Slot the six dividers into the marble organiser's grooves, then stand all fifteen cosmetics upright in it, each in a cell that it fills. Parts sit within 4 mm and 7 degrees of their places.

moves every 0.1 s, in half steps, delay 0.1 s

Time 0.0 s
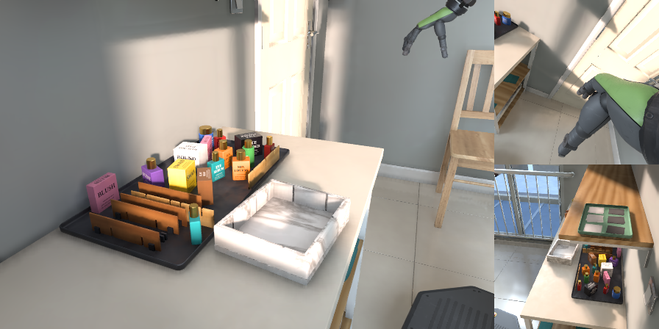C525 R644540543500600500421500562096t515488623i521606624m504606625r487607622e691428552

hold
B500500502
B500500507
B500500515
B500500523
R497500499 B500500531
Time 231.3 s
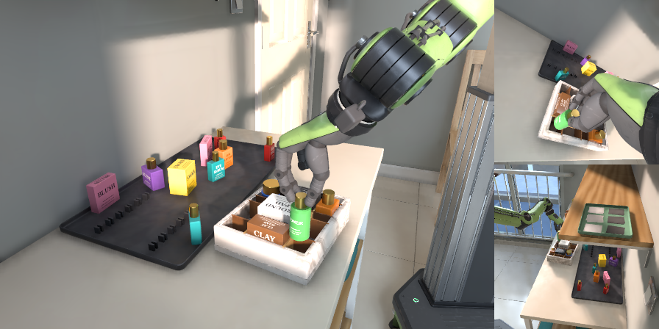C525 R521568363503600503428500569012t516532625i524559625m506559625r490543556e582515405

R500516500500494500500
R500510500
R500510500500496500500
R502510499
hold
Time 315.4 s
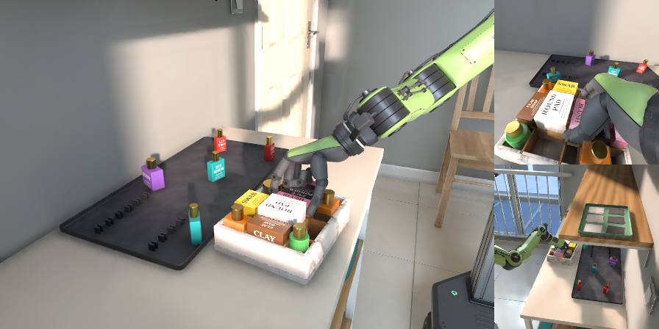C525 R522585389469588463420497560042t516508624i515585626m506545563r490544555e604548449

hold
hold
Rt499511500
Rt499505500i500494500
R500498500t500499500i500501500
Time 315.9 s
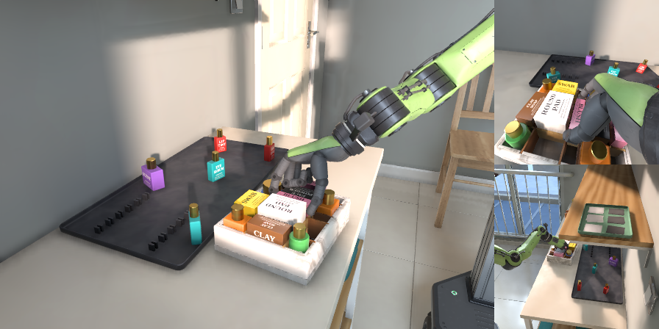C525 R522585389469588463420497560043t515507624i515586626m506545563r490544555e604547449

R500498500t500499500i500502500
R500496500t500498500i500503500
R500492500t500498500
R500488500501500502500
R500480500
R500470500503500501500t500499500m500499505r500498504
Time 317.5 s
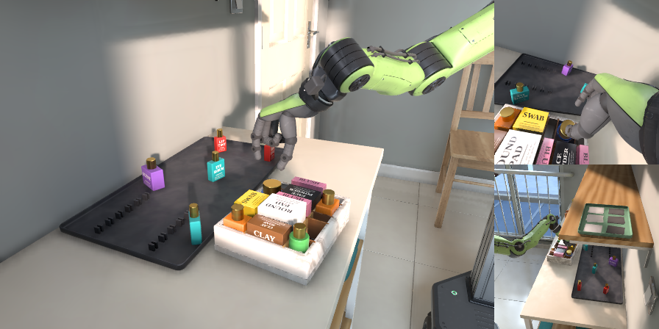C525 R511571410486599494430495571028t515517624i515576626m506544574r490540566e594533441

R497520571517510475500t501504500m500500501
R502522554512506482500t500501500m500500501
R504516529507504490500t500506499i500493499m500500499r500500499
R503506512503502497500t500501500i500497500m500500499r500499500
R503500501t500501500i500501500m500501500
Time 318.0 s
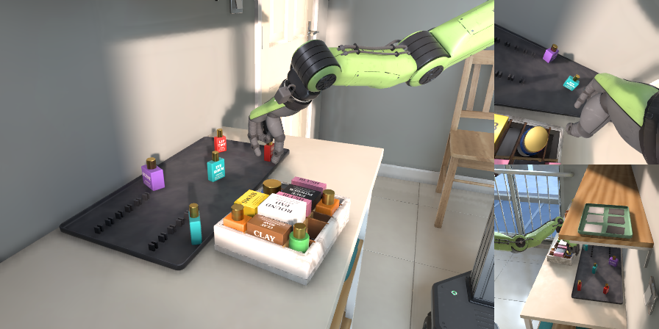C525 R511575422501600503433498574018t515523624i515569625m506543573r490540565e593529441

Rm500500501r500500501
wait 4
R500500500
hold
hold
hold
B502500499
B507500495
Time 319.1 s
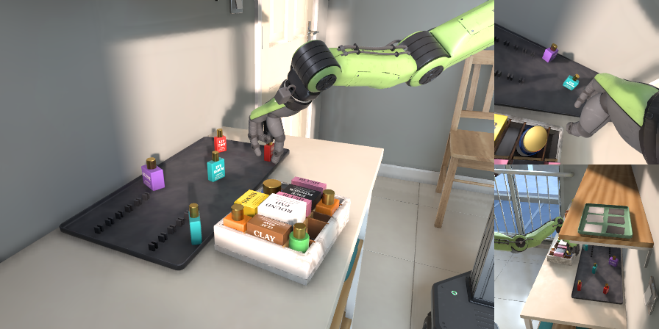C525 R512575422501600503433498574021t515522624i515572626m506543574r490540566e592530441

B515500490
B524500484
B533499480
R499502498 B541499475
B547499471
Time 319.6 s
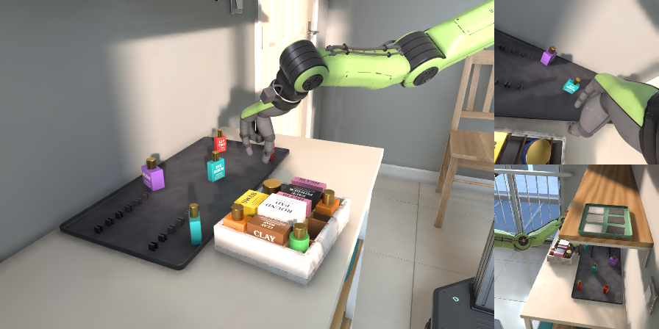C525 R504575423501600503438498578021t515522624i515572626m506543574r490540566e586530436

B553499467
B559498462
R498500501 B564498459
B567497457
B570497456
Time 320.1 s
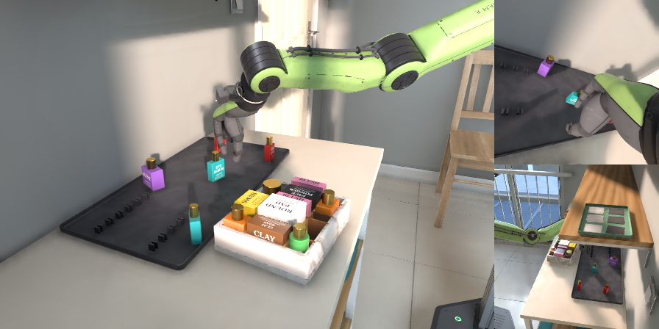C525 R488575424501600503449498586021t515522624i515572626m506543574r490540566e571529426

B572497454
B574497454
B573497454
B573497455
B571497456
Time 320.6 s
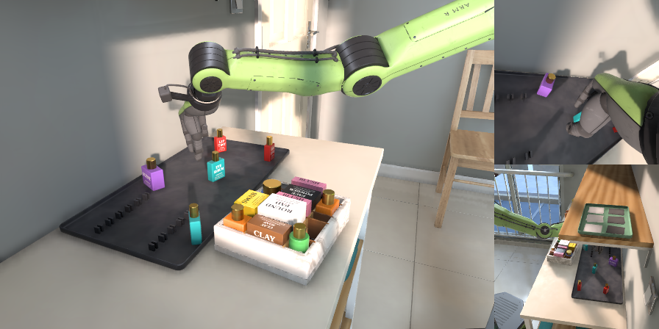C525 R469575429502600503465498593021t515522624i515572626m506543574r490540566e551529417

B567497457
B563497460
B559497463
B552498469
B547498473
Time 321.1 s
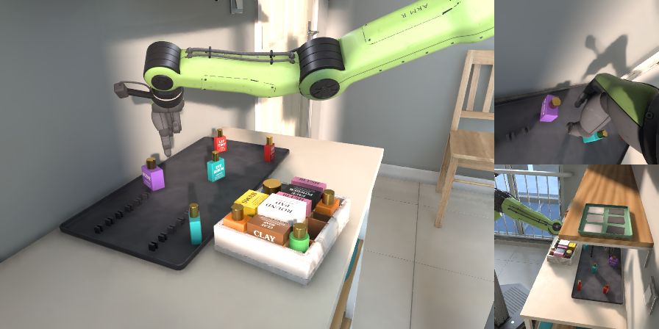C525 R453575437502600502479498598021t515522624i515572626m506543574r490540566e533529413

B540499476
R502500499 B532499480
B523499486
R502498499 B515499491
B507499496
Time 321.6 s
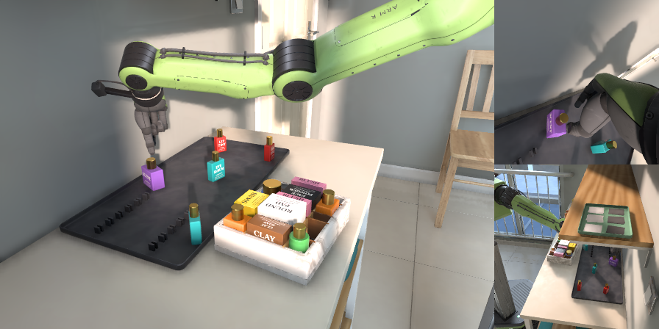C525 R446575440502600502485498599021t515522624i515572626m506543574r490540566e524530411

hold
hold
hold
hold
hold
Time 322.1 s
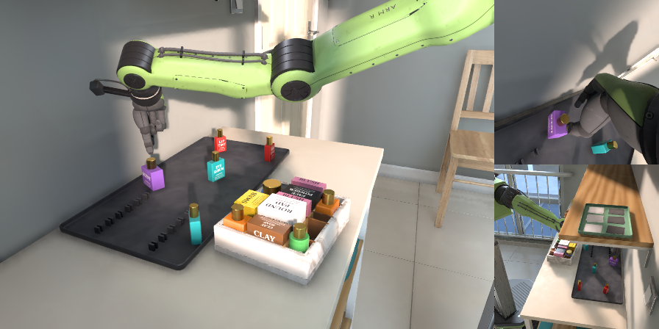C525 R446575440502600502485498599021t515522624i515572626m506543574r490540566e523530410

hold
R497516499499502503500 B500500500
R494532496497502503500
R496538495497500503500
R497530499t500504500i500495500
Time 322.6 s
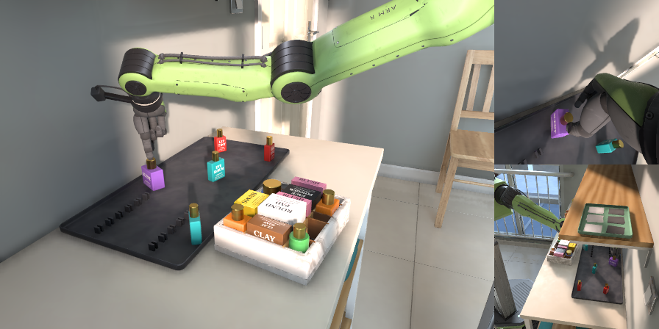C525 R445580439500600500486500599021t515522624i515572626m506543574r490540566e523531409

R500524500t500505500i500494500
R500516500498500501500i500494500
R500508500t500504500i500494500
R500502500t500504500i500494500
Ri500494500
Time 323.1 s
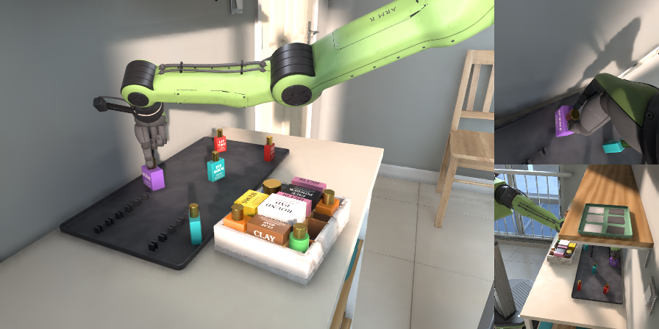C525 R445584439500600500485500599010t515528624i515564626m506543574r490540566e523531408

Rt500501500i500498499
Rt500503499i500495498m500500499r500500499
Rt500508498i501491497m500500497r500500497
Rt501512497i502488497
Ri502489497m500500497r500500497
Rm500500497r500500497
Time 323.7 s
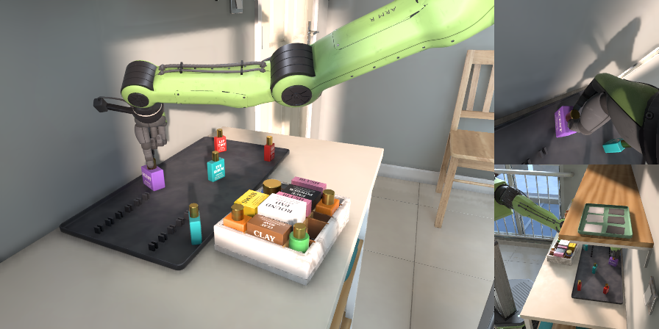C525 R445584439500600500485500599008t515529624i516561625m506544572r490540564e523531408

Rt501512497m500500497r500500497
R500496500m500500497r500500497
R500486500e500488500
R500472500m500500497r500501497e500472500
R502458499e500460500
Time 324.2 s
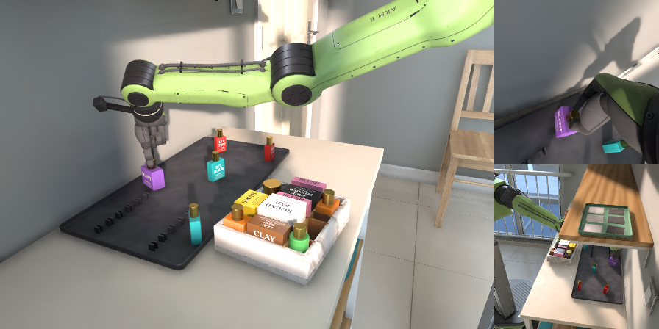C525 R445582439500600500485500599008t515529624i516561625m506544568r490541559e523529408

R502448499t502512497m500500497r500501498e501454502
R502442499e499452503
R500444500m500501497r500501498e499452503
R500452500e500454500
R500454500e500456500
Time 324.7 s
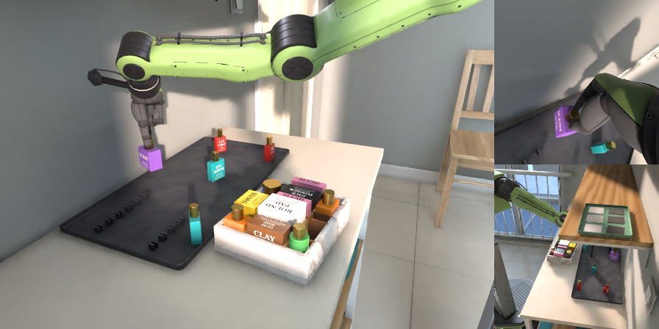C525 R445569439500600500486500599009t515529624i516561626m506545563r490542556e523516409

R502454499e500456500
R502454499e500456500
R502452499e500454500
R502454499e500456500
R502456499e500456500
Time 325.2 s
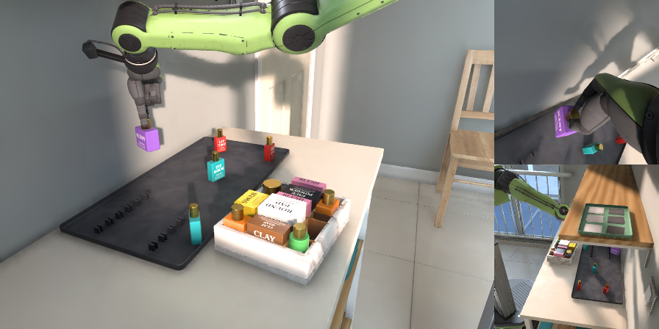C525 R445557439500600500486500599009t515529624i516561626m506545563r490542556e523504409

R500462500e500456500
R500472500e501464497
hold
R502496499
hold
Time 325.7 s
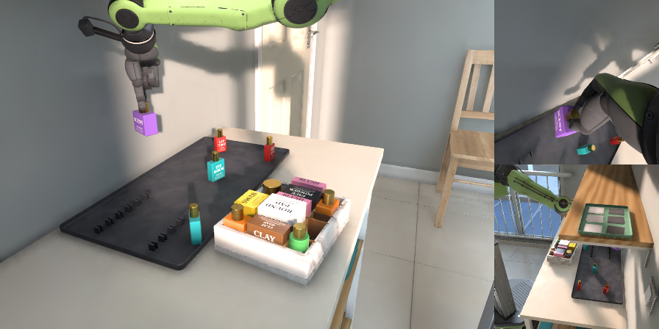C525 R445550439500600500485500599009t515529624i516561626m506545563r490542556e523497408

hold
hold
R501502478504490500500
R504506455509480500500
R512514433511472500500
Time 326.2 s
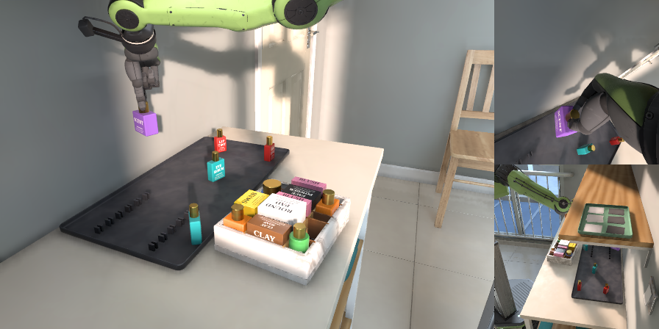C525 R445550437499600502481498598009t515529624i516561626m506545563r490542556e526501409

R520516426511468500500
R530520423509464500500
R538520424507464501500
R545520430507464501500
R551520432505462502500
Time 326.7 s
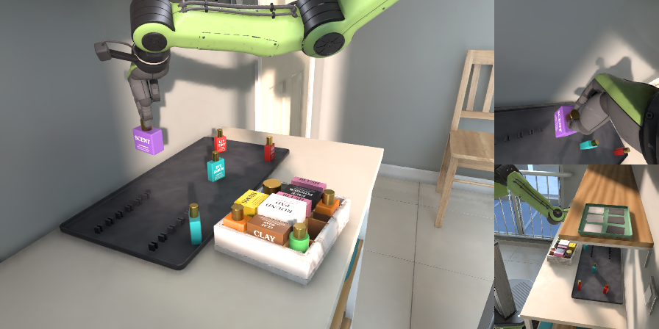C525 R452555418497599510453490587009t515529624i516561626m506545563r490542556e539513414

R556518438506462504500
R560512443504462505500
R563508450504464505500
R567504453503464503500
R570500456503462503500
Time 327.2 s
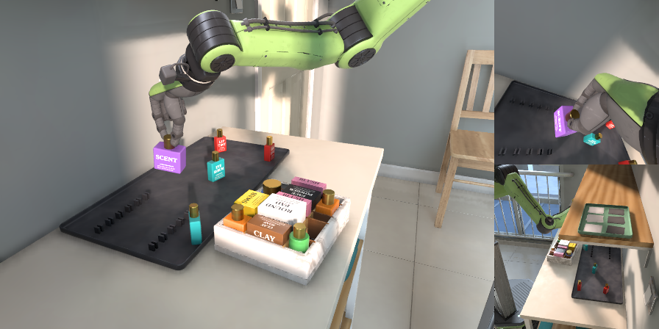C525 R468558404489599513427483566009t515529624i516561626m506545563r490542556e555516425

R572496459503462503500
R574494460503462501500
R575492462504462498500
R576490464503462497500
R575492467503464497500
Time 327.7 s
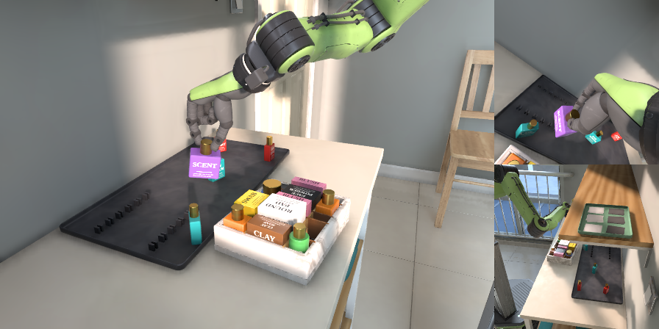C525 R487557395484598512409480536009t515529624i516561626m506545563r490542556e565508440

R576494469504462494500
R575498471503462492500
R575502471502464490500
R574506474501464488500
R571510477502464486500
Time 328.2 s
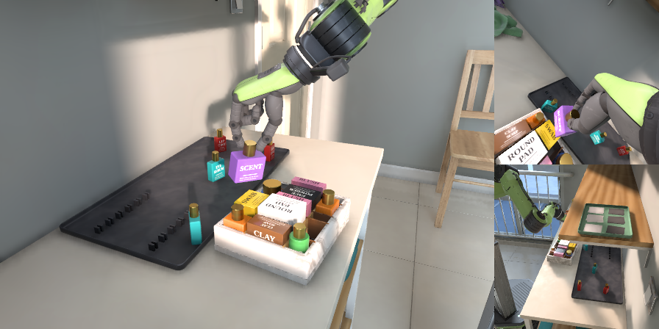C525 R506555387486599509401486504009t515529624i516561626m506545563r490542556e566492450

R570514480502464484500
R571516482499466483500
R569516483498468481500
R560514487496472482500
R547512492498478486500
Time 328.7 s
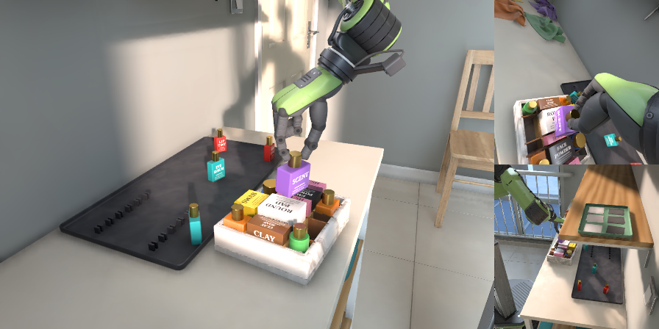C525 R524559382498600507404500473009t515529624i516561626m506545563r490542556e561479453

R526508495499488492500
R510502498
R503498501499500498500
hold
hold
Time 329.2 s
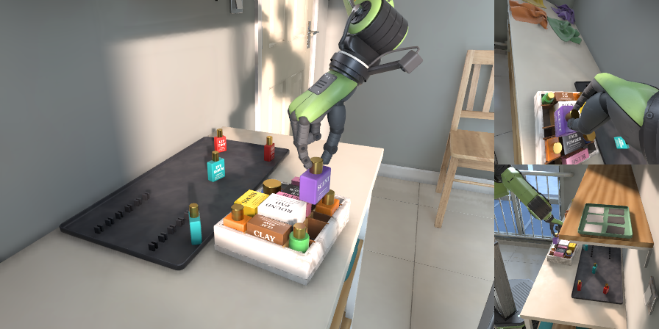C525 R529560381503600506406505466009t515529624i516561626m506545563r490542556e558475452

B500500501
B500500511
B500500526
R499500498 B500500536
R498500496 B500500532
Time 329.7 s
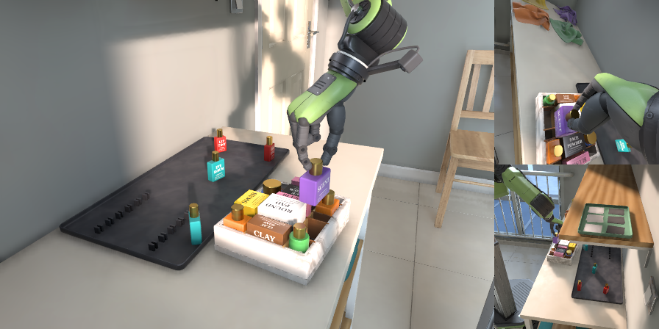C525 R528560376503600506408505461009t515529624i516561626m506545563r490542556e552475448

Rt502513496i501490497r500501500 B500500517
hold
hold
hold
hold
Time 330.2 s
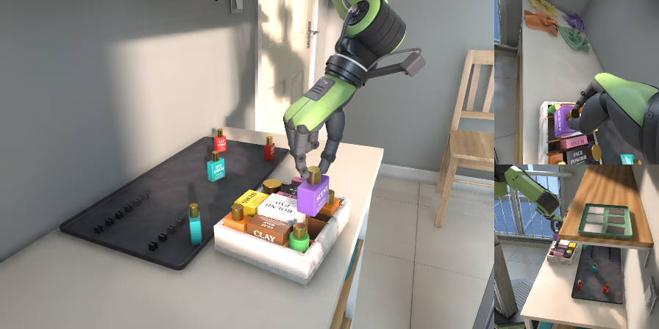C525 R527560372503600506410505457008t516530624i515562626m506545563r490543555e549476446

hold
hold
Rt501511497
hold
hold
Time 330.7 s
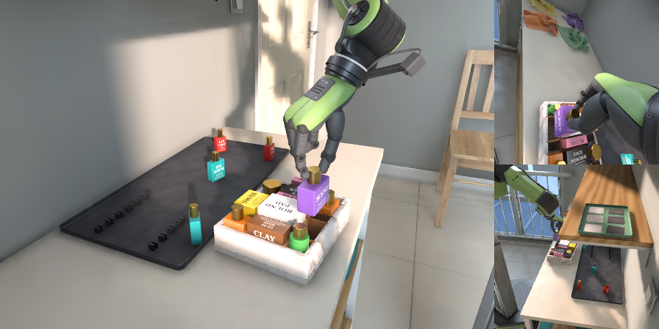C525 R527560372503600506410505458008t516530624i515562626m506545563r490543555e549476446

hold
R500508500501496502500
R501520502501492502500
R502530504498492501500
R502536504496496500500
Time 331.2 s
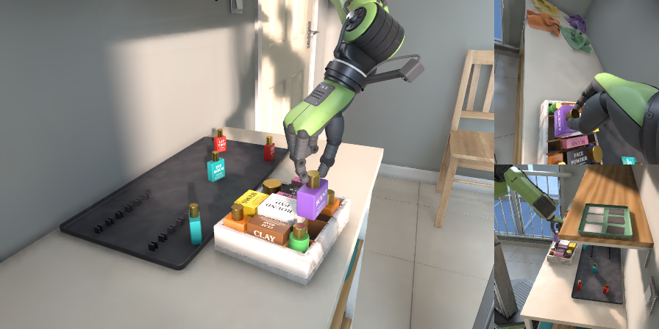C525 R527564372502600506411504454008t516530624i515562626m506545563r490543555e556481447

R501534502496500500500
R501526502496500502500
R502520499
R500518500498500501500
R500512500
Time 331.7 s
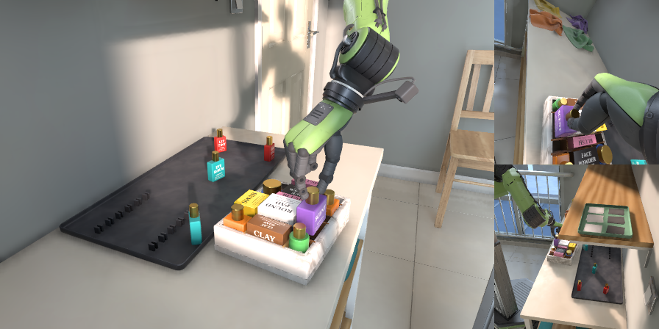C525 R527571373501600503412502453008t516530624i515562626m506545563r490543555e568491448

R501510502498500501500
R500510500
R500510500
hold
hold
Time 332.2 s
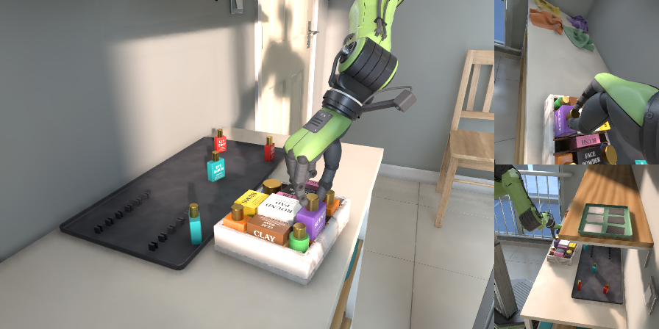C525 R527573373500600502412501453008t516530624i515562626m506545563r490543555e571494448

R500500500t500511497i502488496
hold
R500502500
R503510501498500501500
R503520501
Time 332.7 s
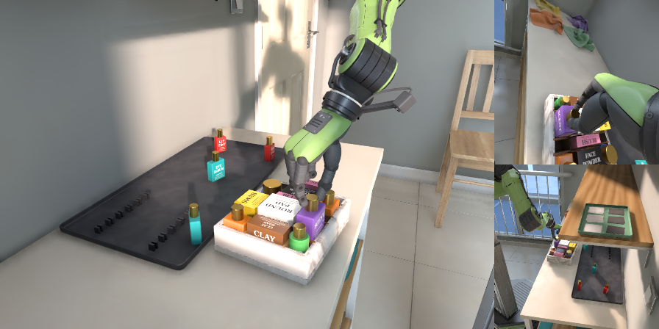C525 R527574373500600502412501453008t515530624i515561626m506545563r490543555e573495447

R501526502496500502500
R500526500
R502522499
R502518499
R500514500498500501500
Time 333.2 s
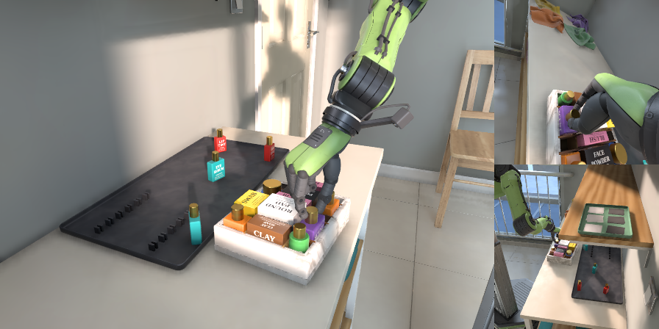C525 R528580373499600500412499453008t515530624i515561626m506545563r490543555e580501445

R500510500
hold
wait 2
Rt500506499i501494499
R500498500t500499500i500499500
R500496500t500499500i500501500
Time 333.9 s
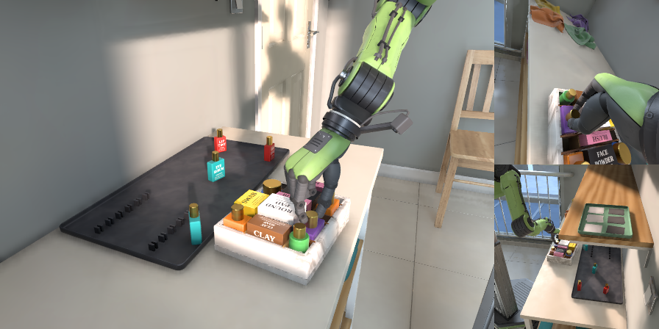C525 R527581373499600499412499453010t515529624i515562626m506545563r490543555e581502445

R500496500t500498500i499503500
R500494500
R500492500t500499500i500501500
R500486500502500499500
R500480500
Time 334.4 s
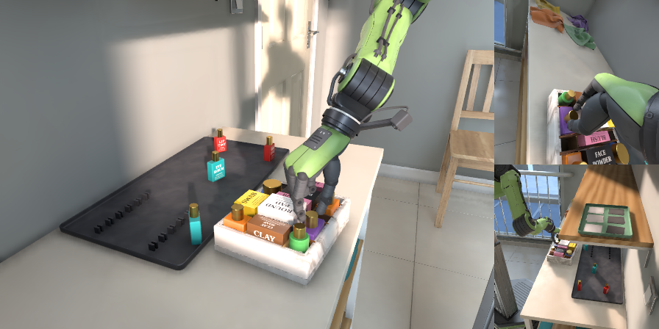C525 R527579373500600499412499453013t515527624i515564626m506545563r490543555e579500446

R500470500501500497500t500501500i500502500m500500502r500498503
R499462498503502497500m500499507r500499505
R489458500505508498500m500499505r500499505
R478460505506516499500t500498500i500503499m500498505r500499506
R468474512503526503500m500498504r500499505
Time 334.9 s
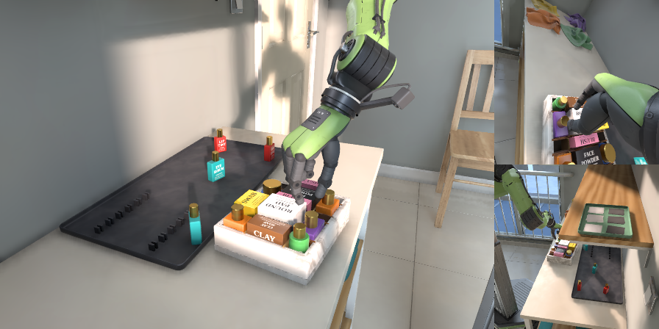C525 R525570374501600503409502458013t515527624i515567626m506543568r490542562e566490448

R459492516500534504500m500499504r500499504
R455502518501538506500t500499500
R457504517501538506500m500501502
R456504515501538506500
R454502516500538504500r500500501
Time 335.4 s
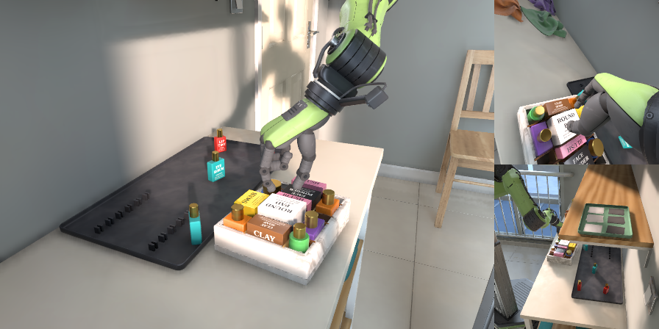C525 R514570378498600503401498490016t515525624i515569625m507543573r490541565e568497445

R454502516498538505500m500501501
R455502518500538504500
R453500518500538504500
R453498517500538504500
R451496517500538504500
